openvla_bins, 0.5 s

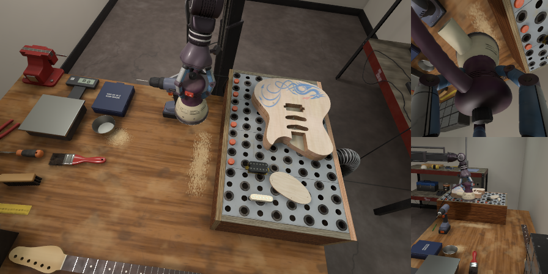R -46 -143 656, -20 72 67, 32 69 -65, 59, tips 0 -37 146, 37 19 147, -29 17 146. Camera 855, 7 -52 -85

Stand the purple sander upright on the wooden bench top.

128 128 127 128 128 128 78 128 127 129 127 129 128 127 129 129
